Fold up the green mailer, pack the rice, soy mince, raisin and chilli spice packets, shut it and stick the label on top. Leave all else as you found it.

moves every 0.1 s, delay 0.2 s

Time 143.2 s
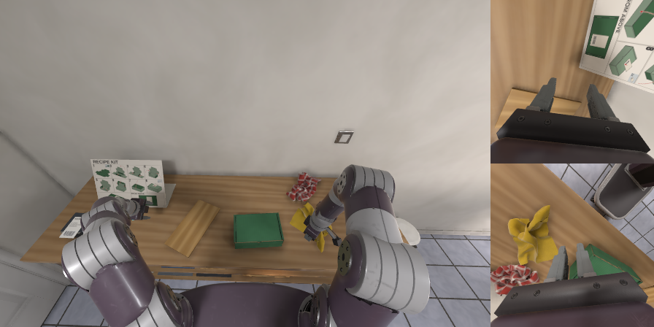C544 R573701339500600507429505429020e565580310 L376707375502588547503453588060e410612307

B481561498
B480564498
B480566498
B479566498
B479566498
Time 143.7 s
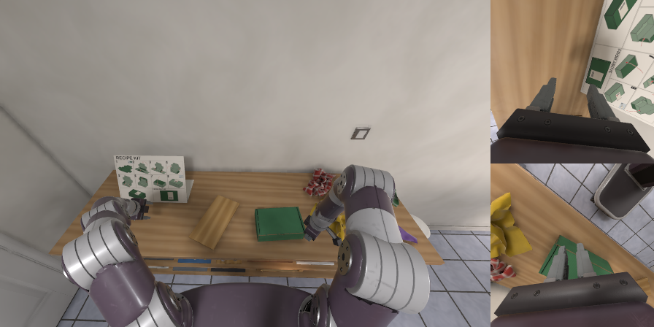C544 R574701339500600507429505429020e566580310 L377707375502588547503453588060e411612308

B480566498
B481564498
B481560499
B483555499
B485550499
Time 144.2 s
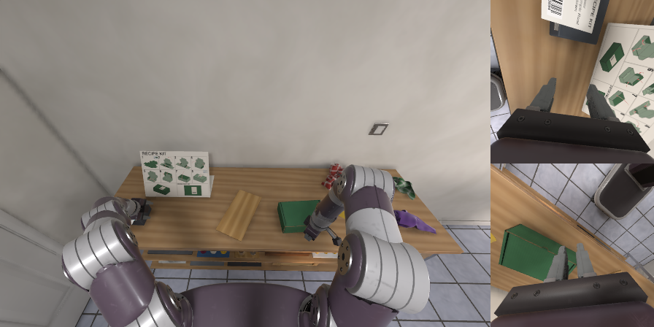C544 R574701340500600507429505429020e567580311 L377707376502588547503453588060e411612308

B486544499
B488537499
R502500499500500500500 B491530499
B493522499
B496513499
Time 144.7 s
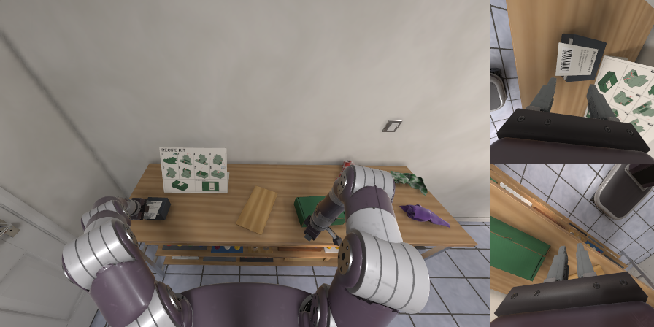C544 R575701340500600507429505429020e568580311 L378708376502588547503453588060e413612308

B498505500
hold
hold
hold
hold
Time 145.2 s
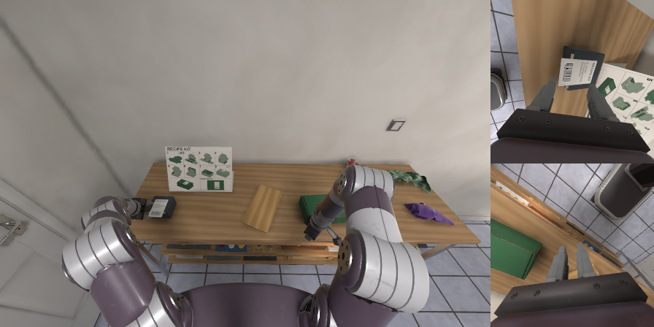C544 R575701340500600507429505429020e567580311 L378708376502588547503453588060e412612308

hold
hold
hold
hold
hold
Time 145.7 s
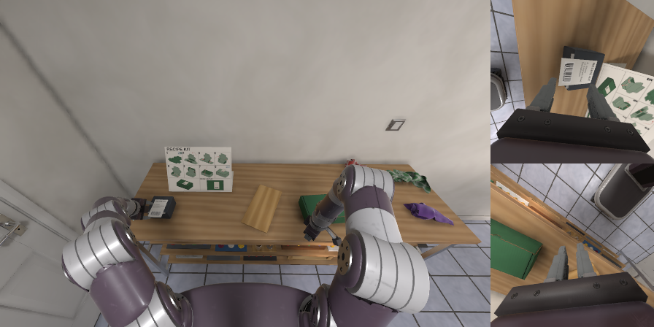C544 R574701340500600507429505429020e567580311 L377708375502588547503453588060e412612308

hold
hold
L502522507
L504542515
L504542516
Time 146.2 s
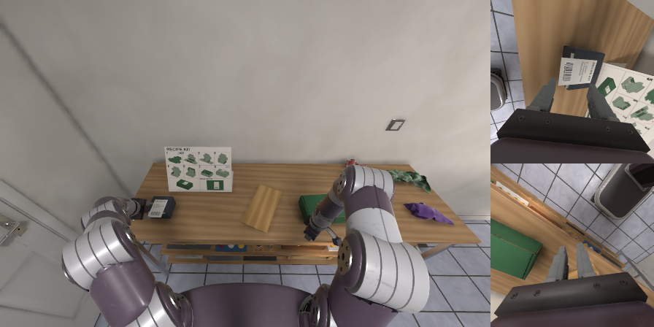C544 R574701340500600507429505429020e566580311 L377708376502588547503453588060e411612308

L501529513
L501511508
L501496505
L501489505
L501490505
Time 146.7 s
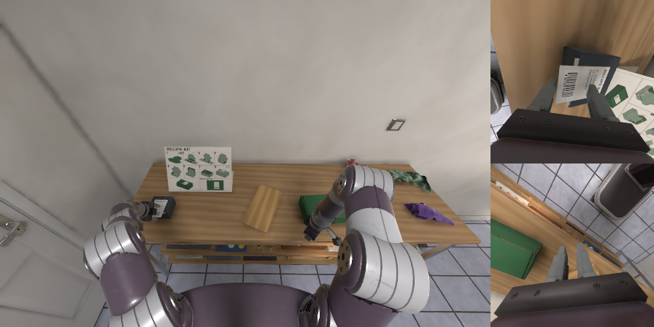C544 R574701339500600507429505429020e566580310 L378725382502589546503454589060e411630312

L501491506
L501491506
L501494503
L500499499501500500460
L500501496501500500460
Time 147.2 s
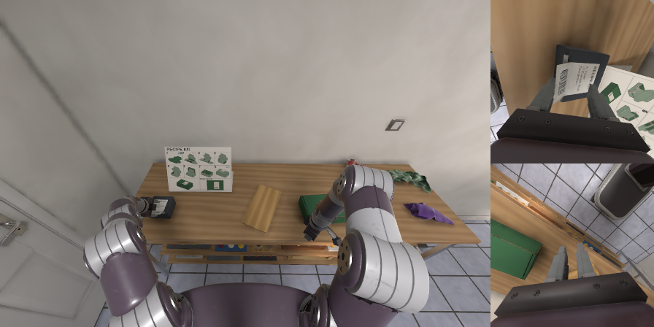C544 R574701340500600507429505429020e566580311 L378719386502588547503453588060e411627315

L501500497501500500460
L501501498500500500480
L500497499
L500488499
L501479498
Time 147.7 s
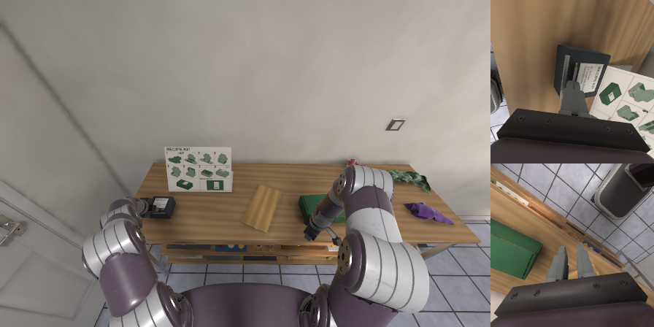C544 R574701340500600507429505429020e566580310 L378720384502588547503453588000e411627314

L501473496498500500500
L501471493494500500500
L501470487489501500500
L500469481485501500500
L500468478482500501500
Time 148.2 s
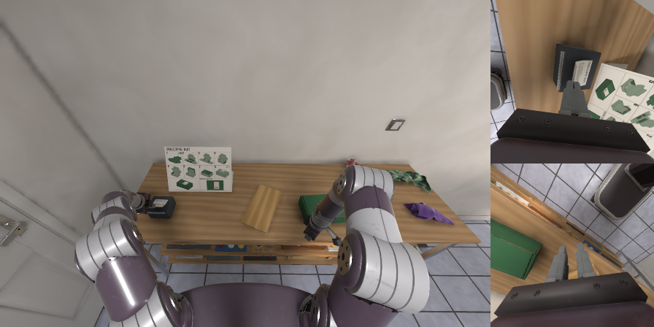C544 R574701340500600507429505429020e566580311 L378708383501591542503458591000e411616314

L500470478482500501500
L500481485488500500500
L500492494495500500500
L500498498
hold
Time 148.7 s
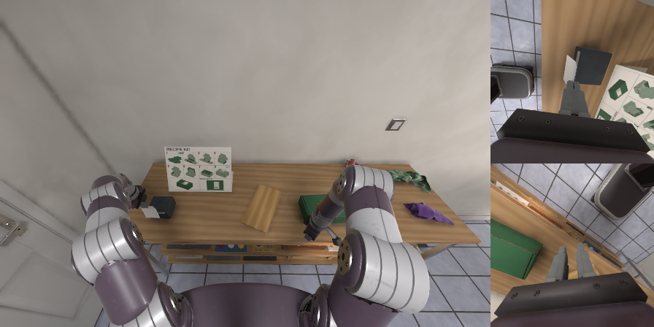C544 R574701340500600507429505429020e566580311 L378695374501598519503481598000e412602315

hold
hold
hold
hold
hold
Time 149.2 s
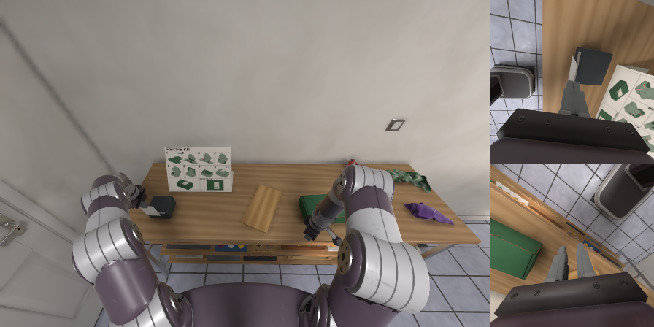C544 R574701339500600507429505429020e566580311 L378695373501598517504483598000e412602316

L501499499
hold
hold
B500498500
B500491500
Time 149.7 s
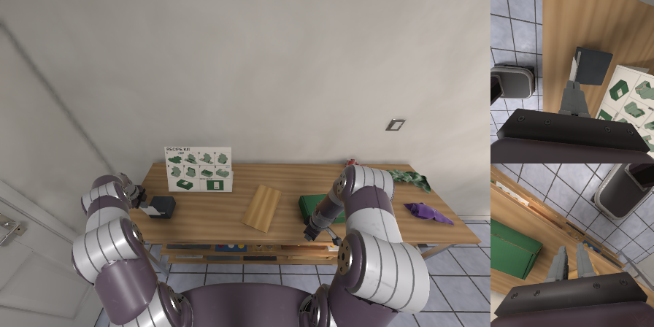C544 R574701340500600507429505429020e566580311 L378695373501598517504483598000e412602316

B500481500
B500471500
B500462499
B501454499
B501447499
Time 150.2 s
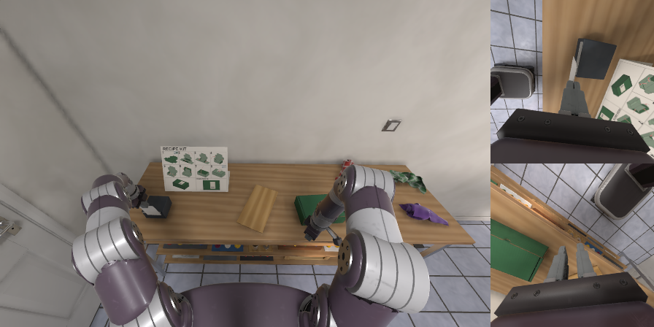C544 R576701340500600507429505430020e567580311 L379695374501598517504482598000e413602316

B501441499
B500436499
B500433499
B501432499
B501432499
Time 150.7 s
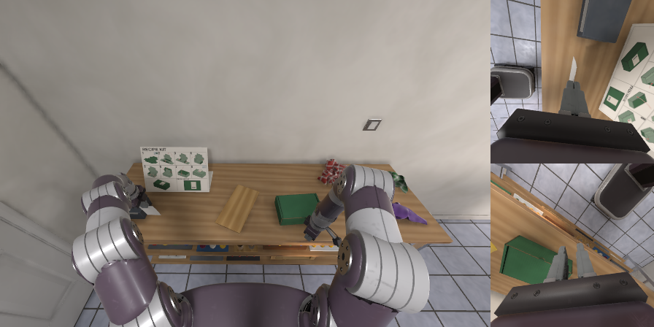C544 R575701339500600507429505429020e563580310 L378695373501598517504483598000e410602315

B501433500
L500499499 B501437500
B500441499
B500447499
B500454499
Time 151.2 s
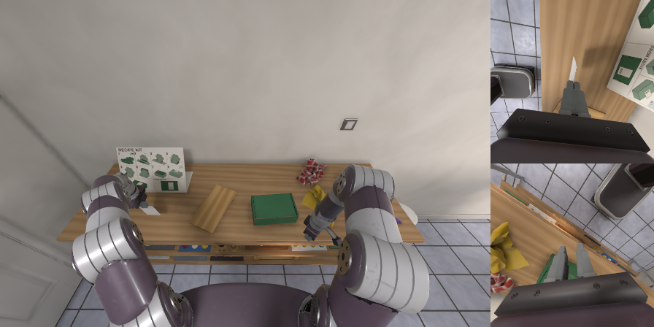C544 R574702339500600507429505429020e562580310 L377695373500598517504483598000e408602315

B500462499
B500471500
B501481500
B501490500
hold
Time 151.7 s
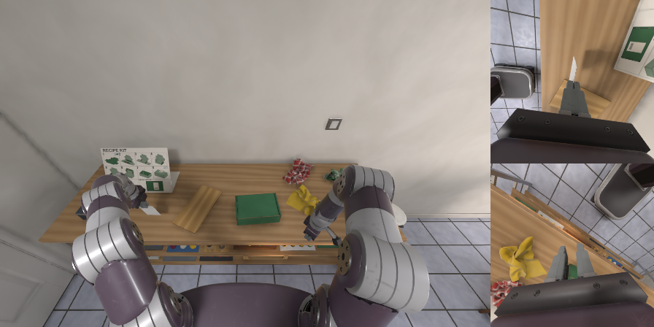C544 R573702340500600507429505429020e563580311 L377694373500598517504483598000e410602316

hold
hold
hold
hold
hold
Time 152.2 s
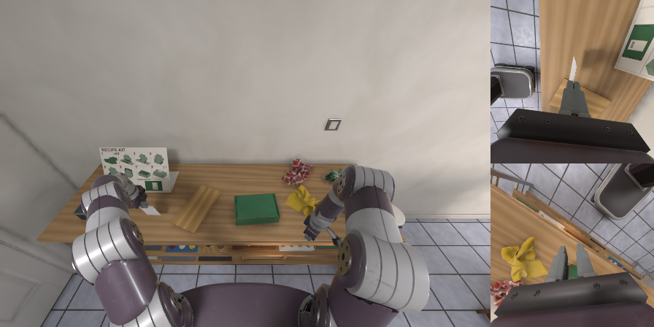C544 R574701339500600507429505429020e567580310 L378695373501598517504483598000e413602316

hold
hold
hold
hold
hold
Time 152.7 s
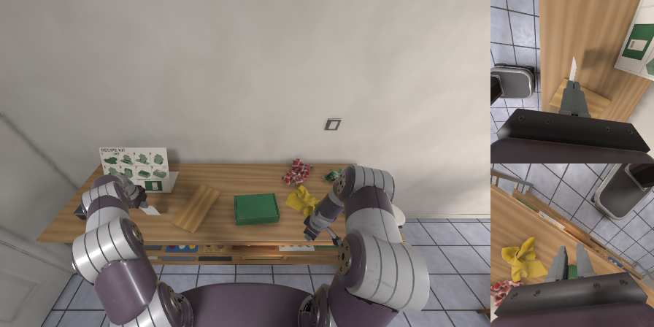C544 R574701339500600507429505429020e566580311 L378695373501598517504483598000e412602316

L528499504504499500500
L555500510507499500500
L566500511508499501500
L566501511508498500500
L565501511508498500500
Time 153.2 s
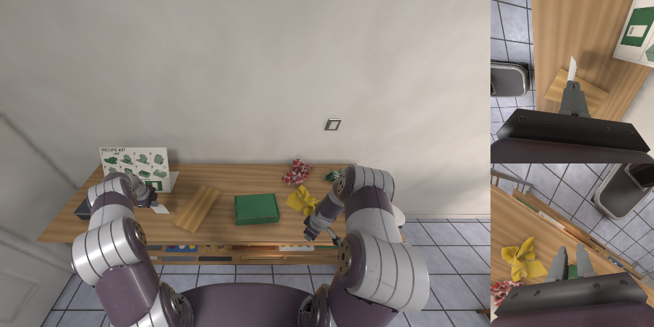C544 R574701339500600507429505429020e567580311 L389695376500597523503477597000e419597316

L564501511508499500500
L564501511508499499500
L565501511508499499500
L565501511508499500500
L565501511508498500500
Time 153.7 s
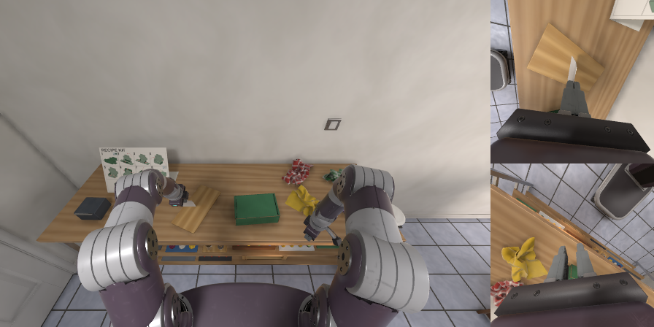C544 R574701340500600507429505429020e566580311 L427696383498592538500462592000e438591316

L565501512508498499500
L565501513508499499500
L565501513509499500500
L565500512509499500500
L565500511509499500500
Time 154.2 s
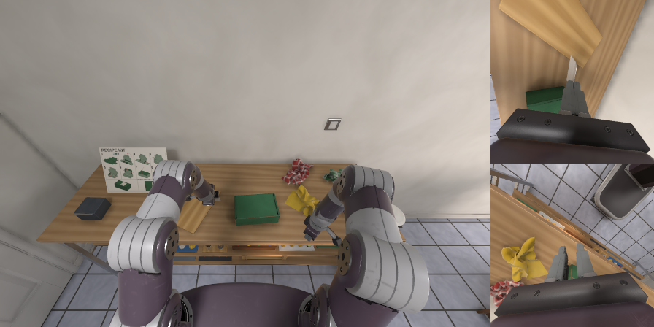C544 R574701339500600507429505429020e566580310 L462697390496586552497448586000e458588324

L565500512509499500500
L565500512508499500500
L564501511508499500500
L561502510509499499500
L556505506508499499500
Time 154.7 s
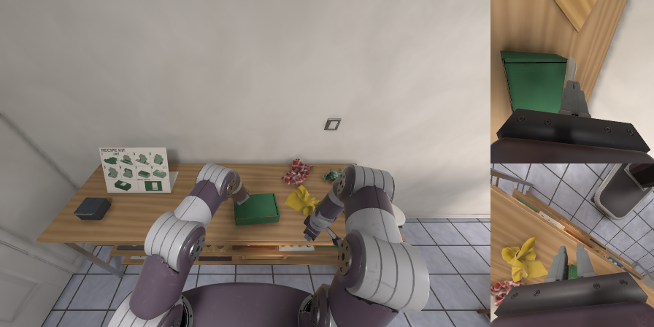C544 R574701339500600507429505429020e565580311 L496698397494577564495436577000e482594326

L536509496
L516513487502500500500
L504515483
L501515482501501499500
L501514483
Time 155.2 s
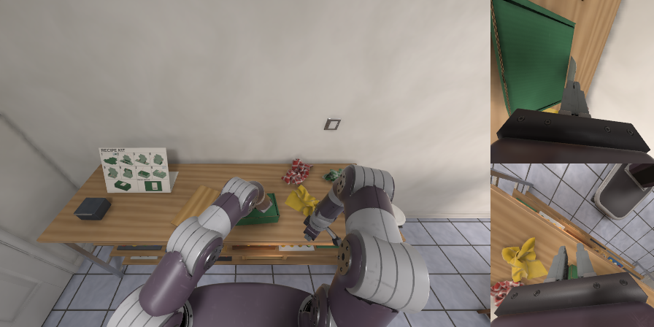C544 R573701339500600507429505429020e565580310 L516703396493571570493430571000e497605322

L501514483
L501516484
L500518486
L499520489
L499519493
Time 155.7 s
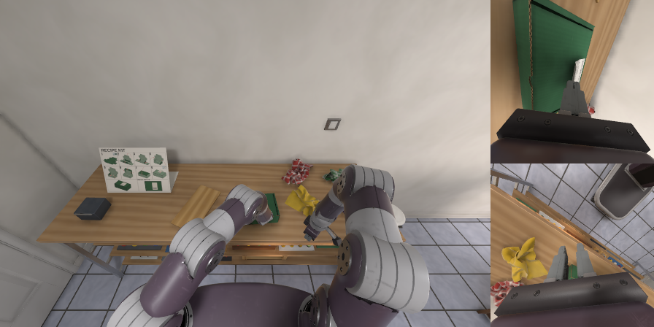C544 R574701340500600507429505429020e565580311 L517711388494571571493429570000e500610320

L499511496
hold
hold
hold
hold
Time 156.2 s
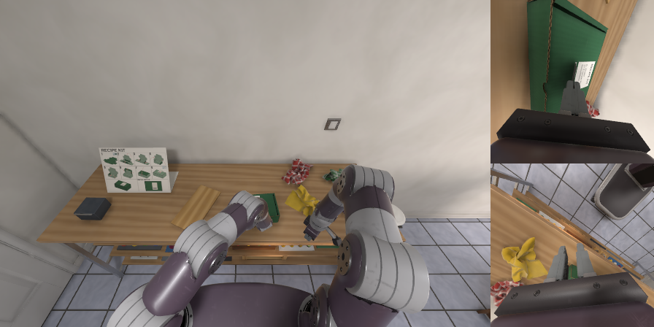C544 R574701340500600507429505429020e565580311 L517719385494571570493429570000e502616319

hold
L498499499
hold
hold
L498499499
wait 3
L499499499500500500520
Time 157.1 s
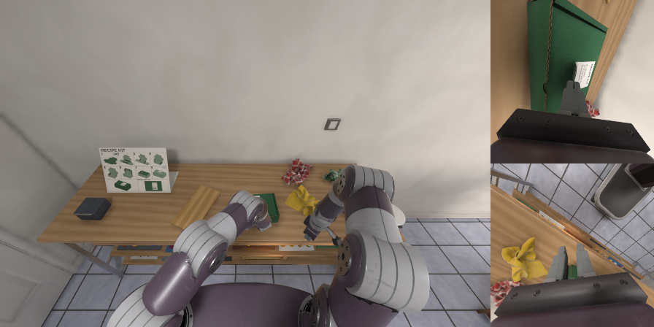C544 R574701340500600507429505429020e565580311 L517719385494571570493429570000e501616319

hold
hold
hold
L499498498
L499490490
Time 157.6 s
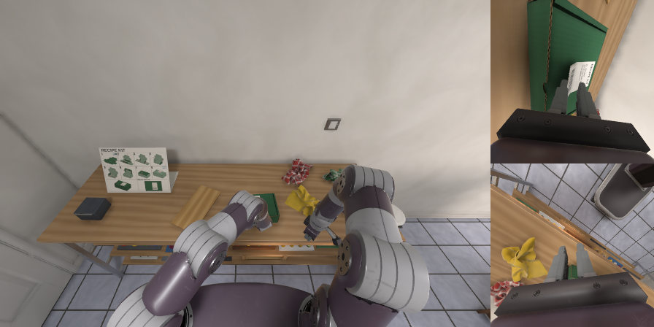C544 R574701340500600507429505429020e565580311 L517719385494571570494429571020e501616319

L500484484
L499492493497500500500
L498507507492499500480
L497514515490499499500
L497515515491500499500
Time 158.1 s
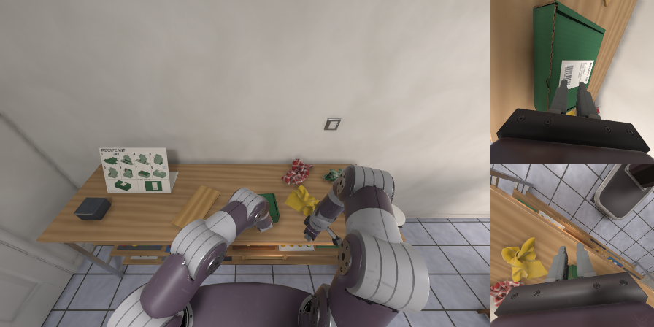C544 R574701340500600507429505429020e565580311 L517716382494573568494432573020e502611319

L498516508495501499500
L499516501
L500509498
L499504497
L499504498499500500500
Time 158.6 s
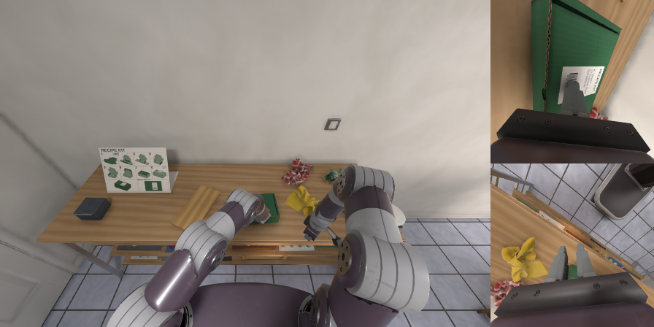C544 R574701339500600507429505429020e565580310 L517724387494580560493440579000e499618323

L499503498
L499497501498500500500
L498491506497500500500
L497491519496500500500
L496498526495500499500
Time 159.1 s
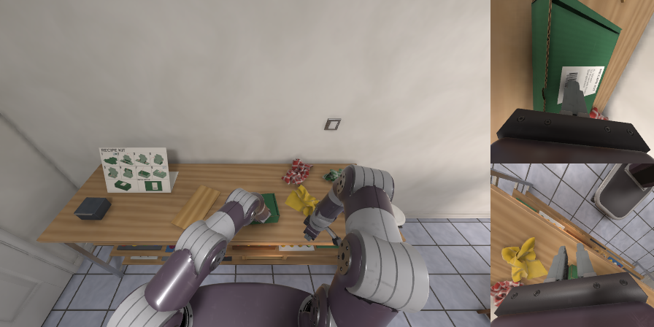C544 R574702340500600507429505429020e565580311 L517723388494581559493441580000e499618323

L497506519496500499500
L498509507
L499506501
hold
hold
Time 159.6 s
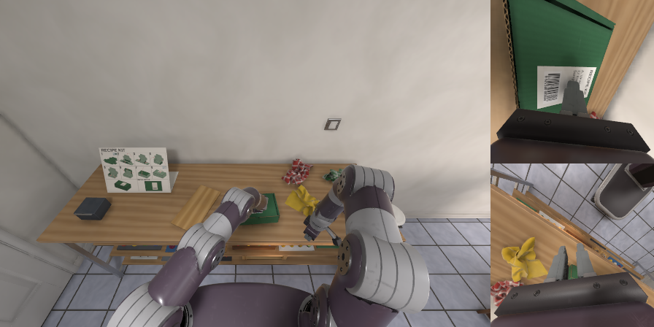C544 R574701340500600507429505429020e566580311 L516724397495584554492445583000e496622327

L499503499499500500500
L499497501
L499491504499500500500
L498491504499500500500
hold
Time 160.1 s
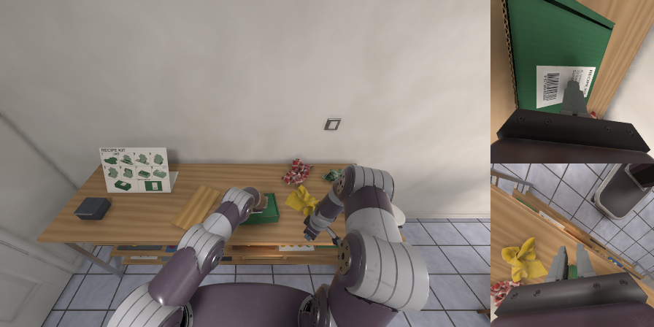C544 R574702340500600507429505429020e565580311 L516723398495584554492446584000e495622328

hold
hold
hold
hold
L499499506505500500500
L498498513510500500500
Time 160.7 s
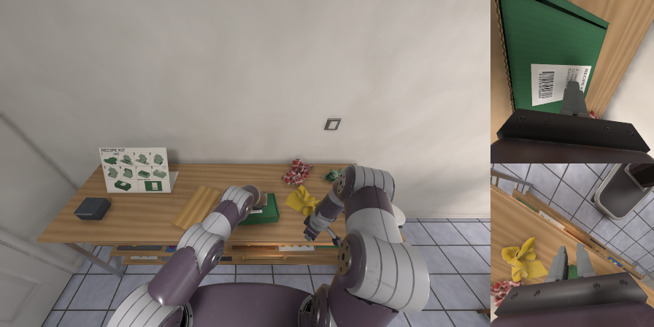C544 R574701339500600507429505429020e565580311 L516721399495585553492447584000e495621328

L498498515511500501500
L498499515511500501500
L499506509507500500500
L499510504503500500500
L498507501
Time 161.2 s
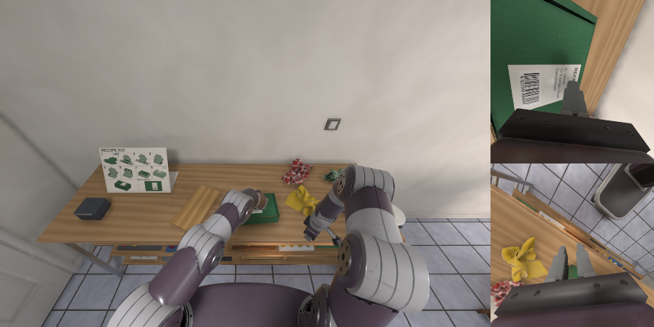C544 R574701339500600507429505429020e565580310 L515721405494576564493435576000e495626327

L498504499
L498504498500500500500
hold
hold
hold
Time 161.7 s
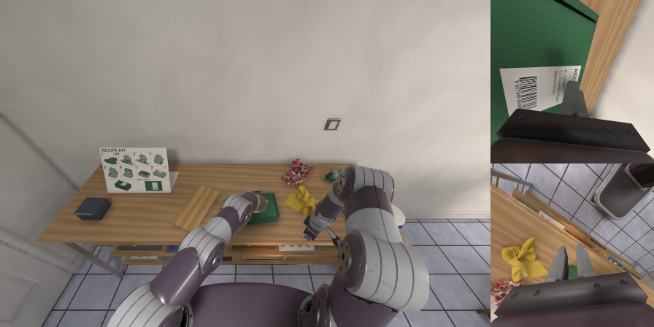C544 R574701340500600507429505430020e565580311 L515723408494574567493433574000e495630328

L497481492
L495459484499500500510
L492449475500500500507
L486453466500500500530
L482455462
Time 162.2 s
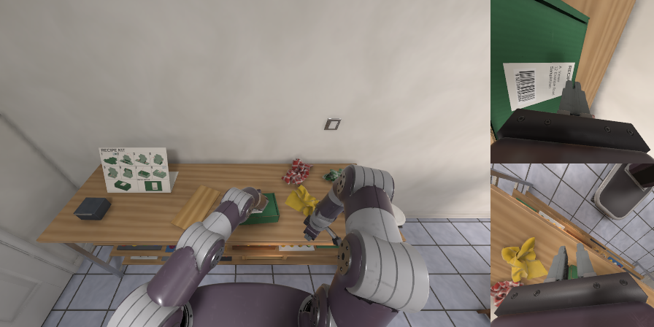C544 R574702339500600507429505429020e565580310 L515715404494574567493433574010e495618326

L483460464
L488476477
hold
L498500499
hold
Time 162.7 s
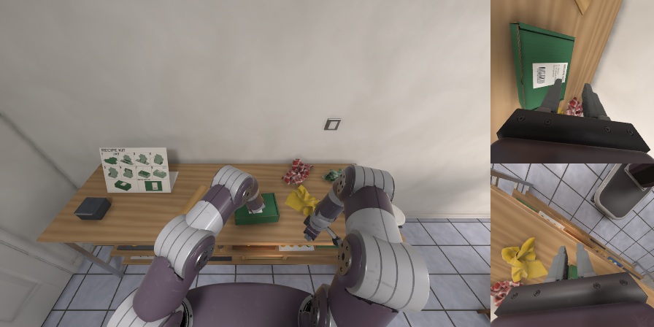C544 R574701340500600507429505429020e566580311 L509694388495574567493433574040e493591321

hold
hold
hold
hold
hold
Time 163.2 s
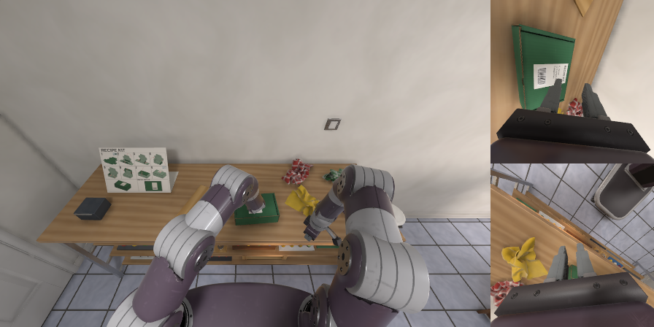C544 R574701339500600507429505429020e565580310 L508694388494574567493433574040e493591320

hold
hold
hold
hold
hold
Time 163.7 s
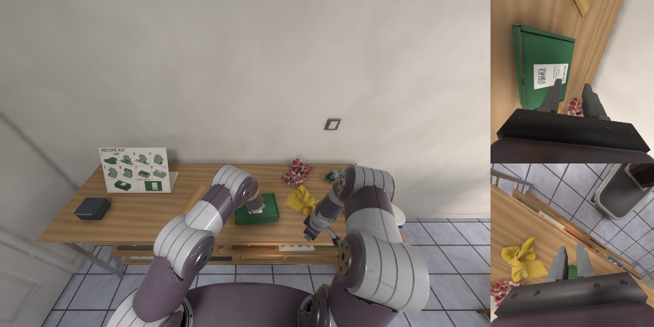C544 R574701339500600507429505429020e565580310 L508694388494574567493433574040e493591320

hold
hold
hold
hold
hold
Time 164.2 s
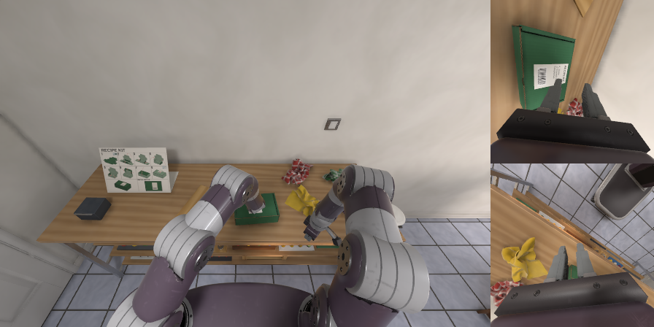C544 R574701340500600507429505429020e565580311 L508694388494574567493433574040e493591320

hold
hold
hold
hold
hold
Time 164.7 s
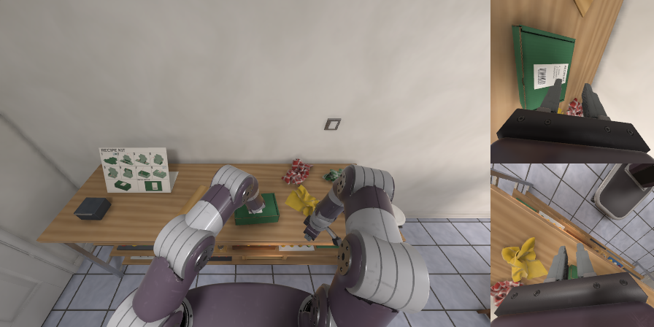C544 R574701340500600507429505429020e565580311 L508694388494574567493433574040e493591320

done
